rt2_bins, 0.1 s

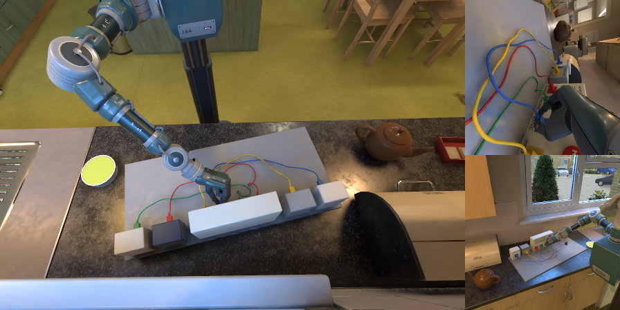R 674 -29 65, 62 0 -78, 1 100 1, 6, tips 15 31 124, 16 58 125, 7 45 63, -10 42 56, -22 42 51. Base. Camera 875 -23 769, -45 8 -89, 23 97 -3

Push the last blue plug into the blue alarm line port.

0 130 128 129 128 128 128 255 128 128 128 128 128 128 128 128 128 128 128 128 128 128 128 128 128 128
